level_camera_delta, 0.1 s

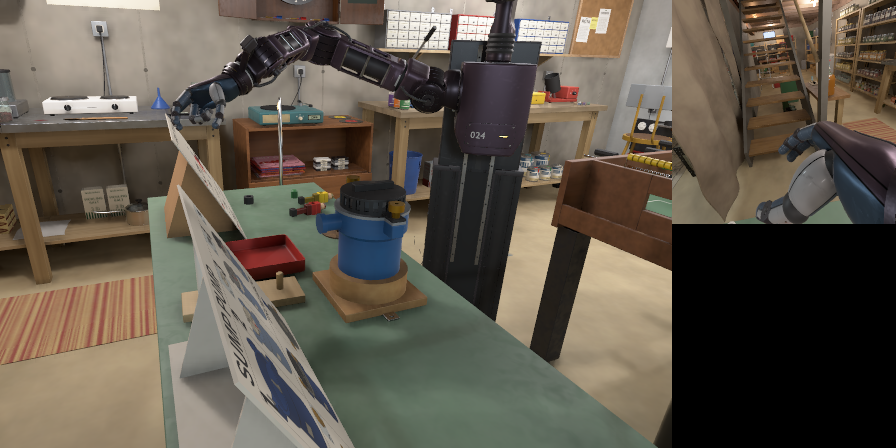R -249 127 797, -3 68 -73, -100 0 4, 56, tips 13 5 104, 20 73 105, 5 74 105, -8 34 55, -18 33 50. Base. Camera 1245, 1 37 93, 100 -3 0

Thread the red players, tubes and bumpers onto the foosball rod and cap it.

R502505501500500500499t500500500i500501500r500500500l500500499 B500500500
